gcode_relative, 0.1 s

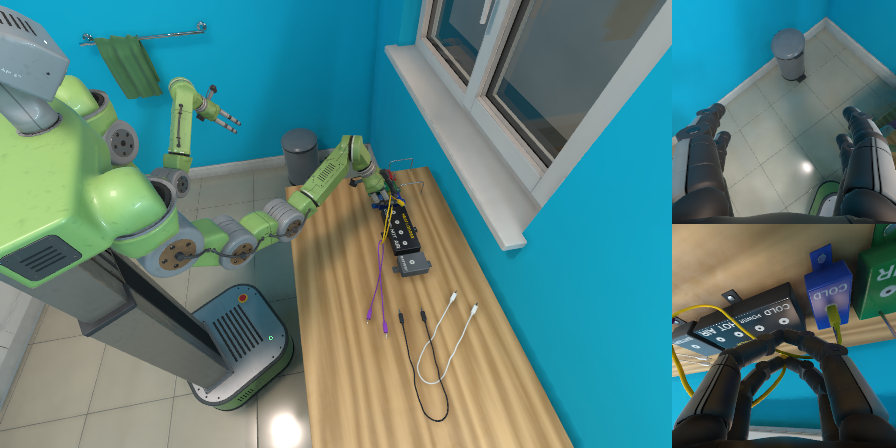R 723 -228 99, 34 -44 -83, 79 61 0, 0, tips 18 -4 145, 18 5 145, -18 8 146, -18 -7 146. L 470 503 177, 45 36 -82, 37 -91 -19, 126, tips 18 74 147, 18 -74 147, -18 -74 147, -18 74 147. Base. Camera 136 -668 924, 37 47 -80, 76 -65 -3

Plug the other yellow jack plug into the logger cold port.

T1 G91 G1 X0.0 Y-0.4 Z3.4 A0.4 B-0.2 C0.0 S0.0
